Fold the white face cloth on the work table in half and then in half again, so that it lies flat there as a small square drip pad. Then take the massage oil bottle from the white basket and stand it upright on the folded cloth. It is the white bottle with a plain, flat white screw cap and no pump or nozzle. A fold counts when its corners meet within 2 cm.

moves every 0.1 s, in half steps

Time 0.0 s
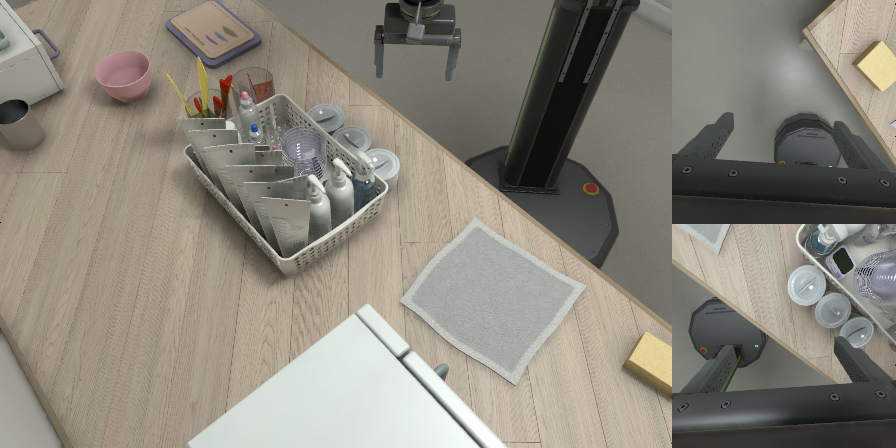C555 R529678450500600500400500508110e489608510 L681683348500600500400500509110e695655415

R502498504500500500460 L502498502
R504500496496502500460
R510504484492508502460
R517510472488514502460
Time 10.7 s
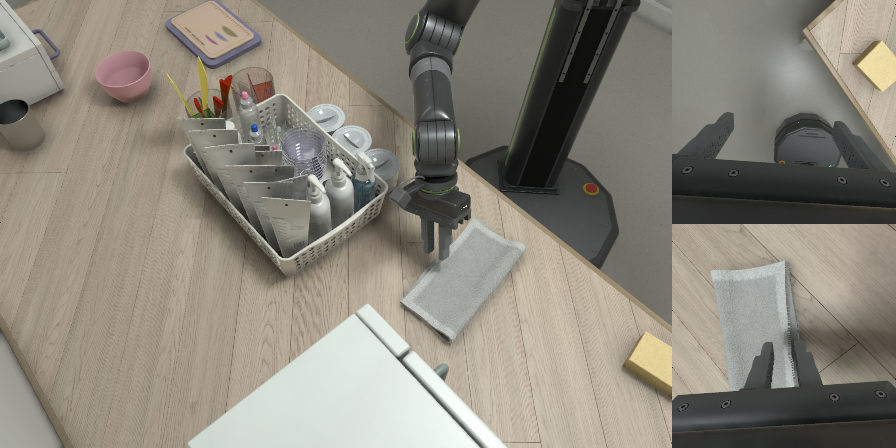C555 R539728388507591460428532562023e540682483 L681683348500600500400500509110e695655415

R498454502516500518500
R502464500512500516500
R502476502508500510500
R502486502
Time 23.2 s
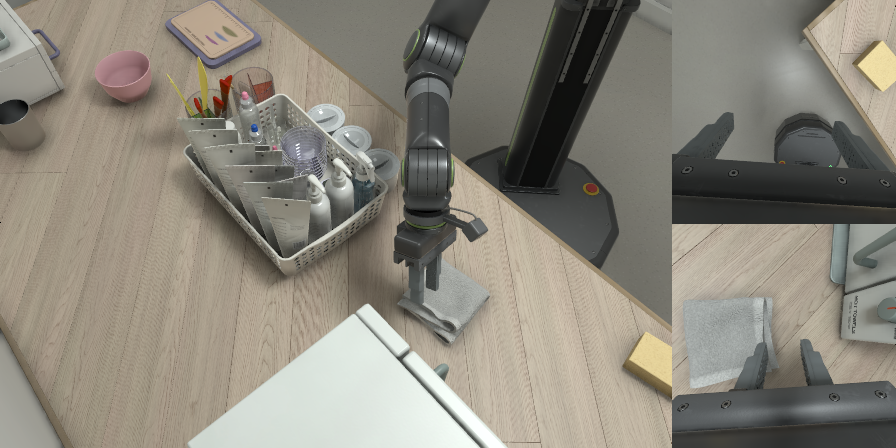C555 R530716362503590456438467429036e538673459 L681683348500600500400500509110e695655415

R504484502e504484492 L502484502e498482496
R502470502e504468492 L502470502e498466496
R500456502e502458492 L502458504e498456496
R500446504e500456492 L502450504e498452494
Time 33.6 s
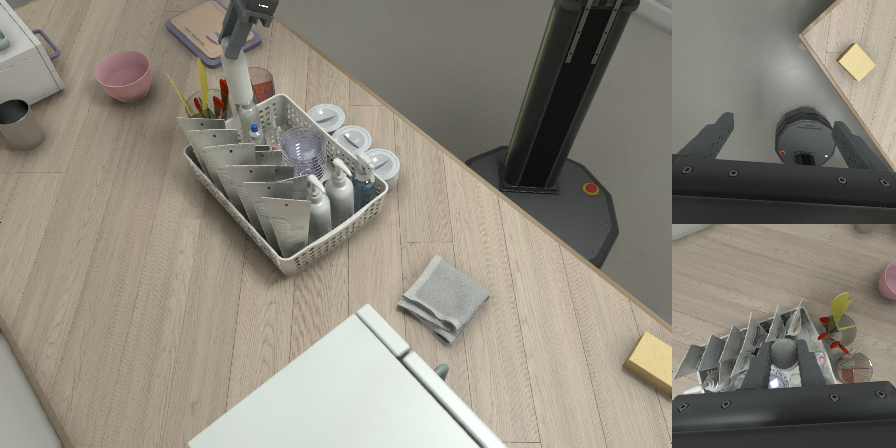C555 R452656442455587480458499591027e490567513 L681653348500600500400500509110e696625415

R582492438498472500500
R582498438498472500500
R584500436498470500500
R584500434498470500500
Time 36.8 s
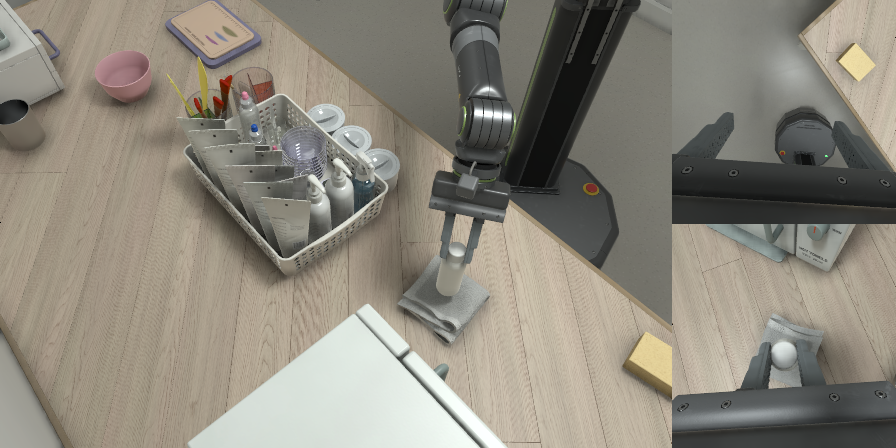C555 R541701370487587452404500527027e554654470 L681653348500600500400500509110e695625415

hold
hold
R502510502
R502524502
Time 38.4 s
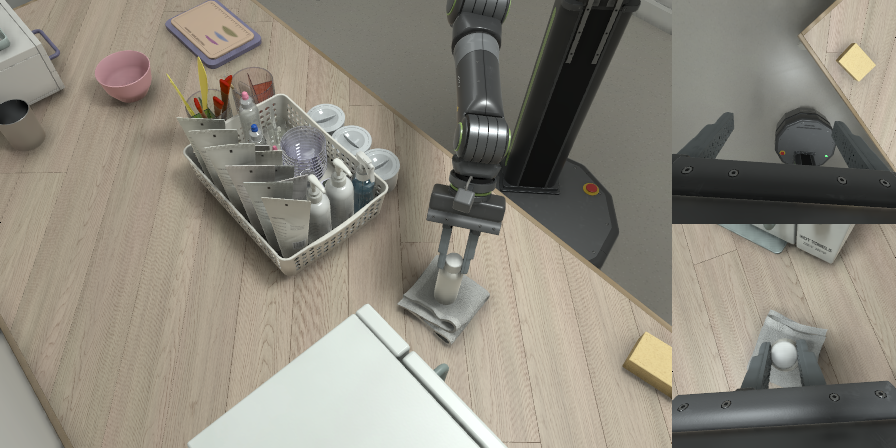C555 R541708370487587452404500527027e556654470 L681653348500600500400500509110e695625415

R502500502500500500528
hold
hold
hold
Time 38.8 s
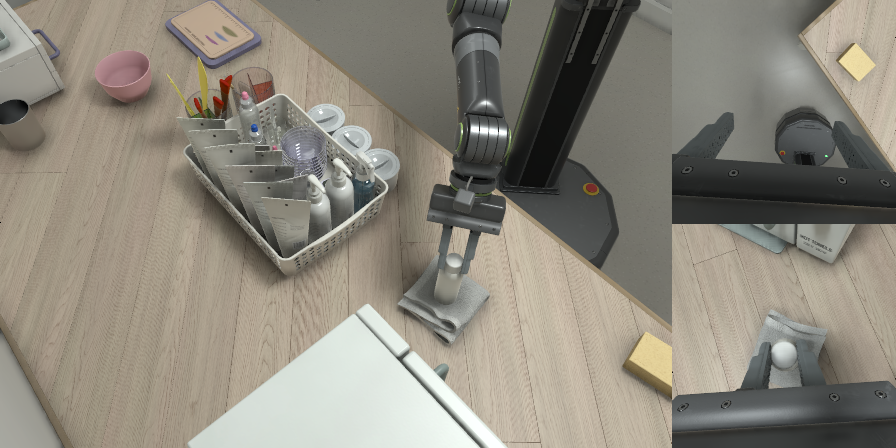C555 R541708370487587452404500527031e556654469 L681653348500600500400500509110e695625415

hold
hold
hold
hold
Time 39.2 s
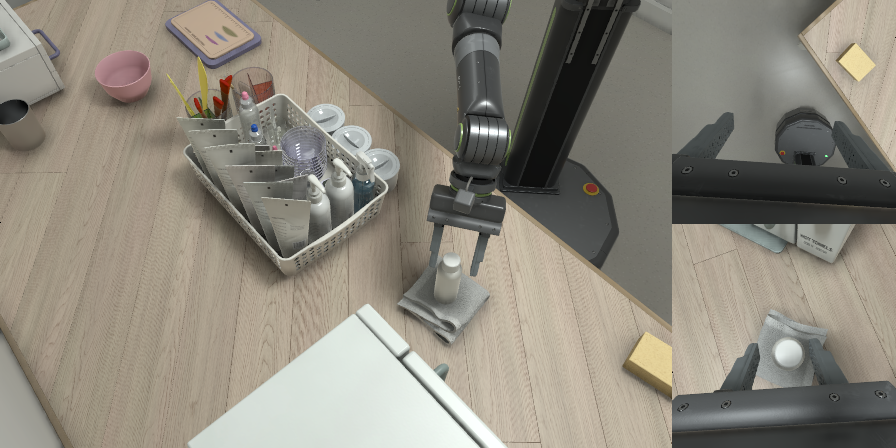C555 R541709370487587452404500527055e556654469 L681653348500600500400500509110e695625415

R500496504
R502484510
R504470518
R507456524
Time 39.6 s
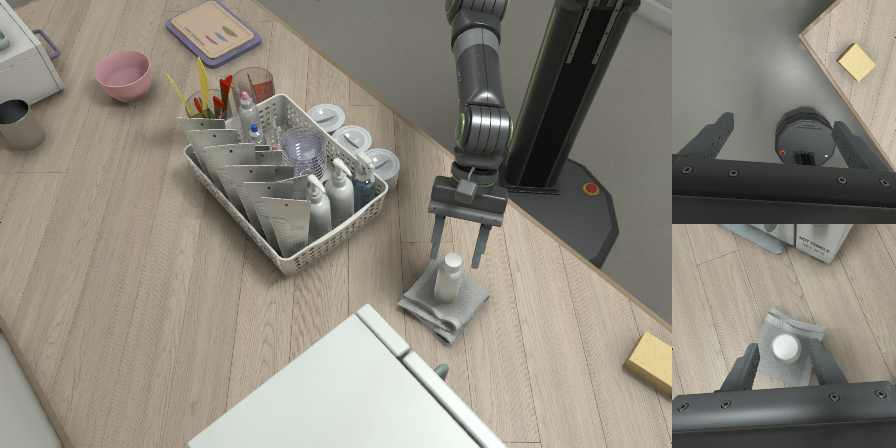C555 R542705371487587452404500527055e555655472 L681653348500600500400500509110e695625415

R509446530
R509438532
R507434534
R507432532
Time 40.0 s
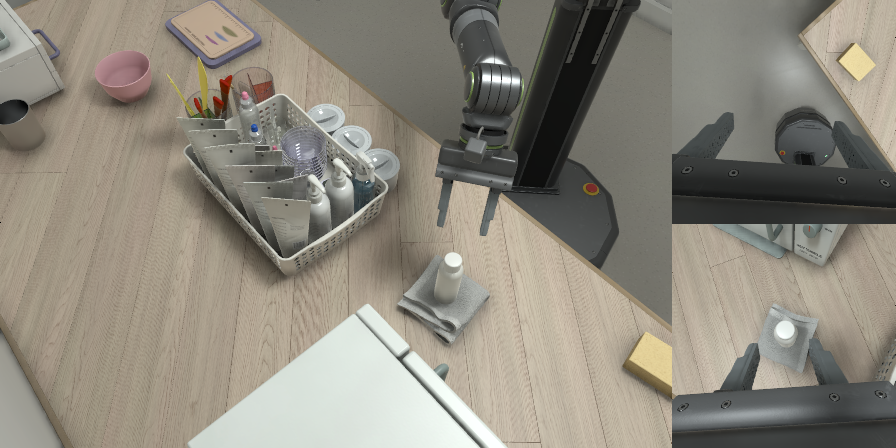C555 R544692378487586452404500526055e554656478 L681653348500600500400500509110e695625415

R507438528
R507452522
R506466516
R502482508
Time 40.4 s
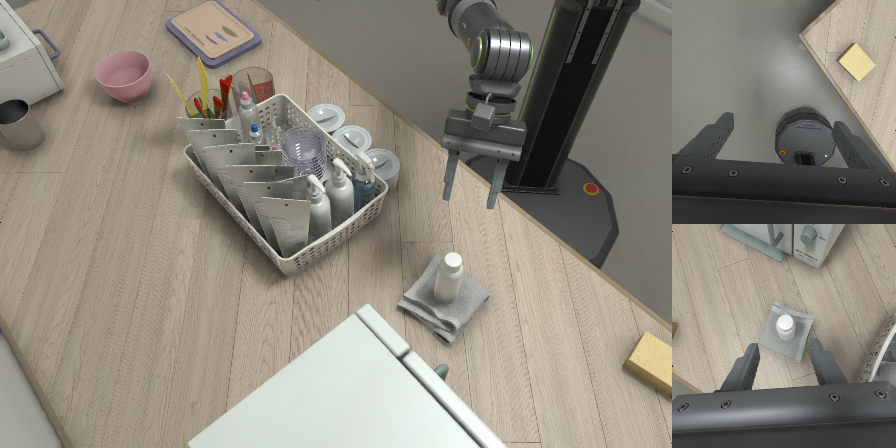C555 R545681383487587452404500526055e552656480 L681653348500600500400500509110e695625415

hold
hold
hold
hold
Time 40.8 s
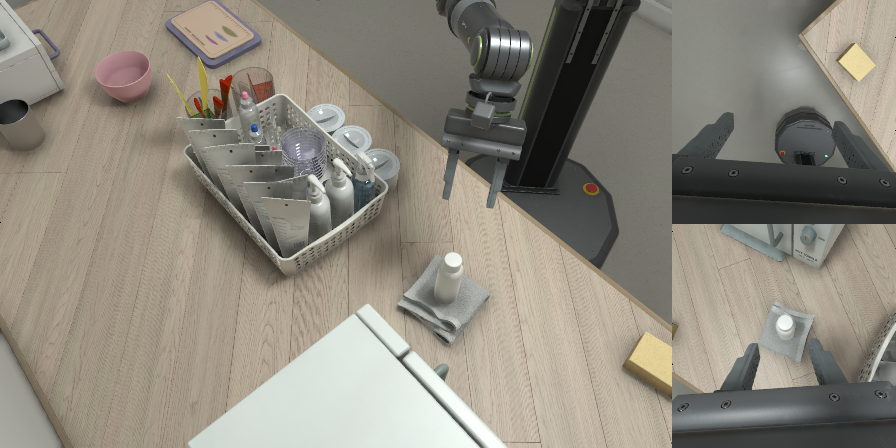C555 R545681383487587452404500526055e552656480 L681653348500600500400500509110e695625415

hold
hold
hold
hold
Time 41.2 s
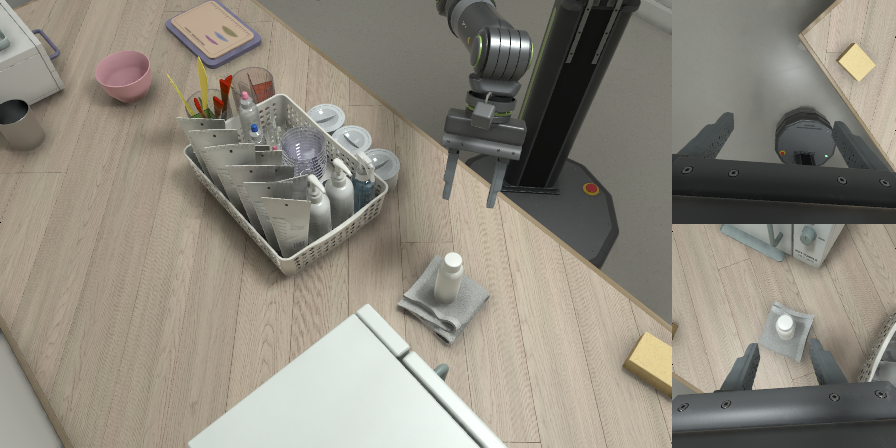C555 R545681383487587452404500526055e552656480 L681653348500600500400500509110e695625415

done
